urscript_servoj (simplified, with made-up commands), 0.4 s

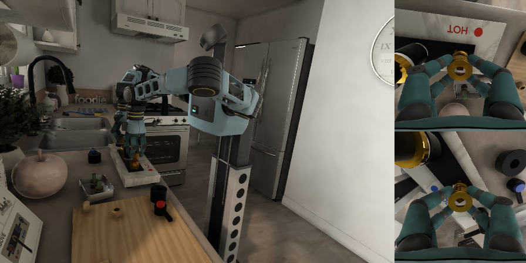R joints 113 45 -116 115 -79 75 -78, 425 -156 109, 0 0 -100, 79 -61 0, 20, tips 19 -18 130, 19 18 130, -19 19 130, -19 -18 130. L joints 111 20 -113 101 -73 72 166, 435 33 109, 0 0 -100, -4 100 0, 21, tips 19 18 130, 19 -19 130, -19 -19 130, -19 18 130. Torso joints 753. Base. Camera 677 818 412, -54 -81 -24, -84 53 9
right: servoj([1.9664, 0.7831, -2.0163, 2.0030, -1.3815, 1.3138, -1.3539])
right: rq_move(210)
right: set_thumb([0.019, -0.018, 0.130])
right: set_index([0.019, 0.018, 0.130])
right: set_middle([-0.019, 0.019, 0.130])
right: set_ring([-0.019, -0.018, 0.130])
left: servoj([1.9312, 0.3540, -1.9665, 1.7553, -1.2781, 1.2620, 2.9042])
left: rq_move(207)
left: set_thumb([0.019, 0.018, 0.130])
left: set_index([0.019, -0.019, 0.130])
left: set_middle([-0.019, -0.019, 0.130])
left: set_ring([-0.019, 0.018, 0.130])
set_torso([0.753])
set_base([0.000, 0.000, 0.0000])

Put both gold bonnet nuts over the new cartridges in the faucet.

right: servoj([1.9477, 0.7790, -2.0270, 2.0045, -1.4030, 1.2947, -1.3458])
right: rq_move(243)
right: set_thumb([0.018, -0.001, 0.124])
right: set_index([0.020, -0.009, 0.117])
right: set_middle([-0.018, -0.008, 0.117])
right: set_ring([-0.018, 0.009, 0.117])
left: servoj([1.9158, 0.3545, -1.9803, 1.7598, -1.2962, 1.2437, 2.9091])
left: rq_move(241)
left: set_thumb([0.018, 0.003, 0.124])
left: set_index([0.019, 0.007, 0.118])
left: set_middle([-0.019, 0.005, 0.119])
left: set_ring([-0.019, -0.007, 0.118])
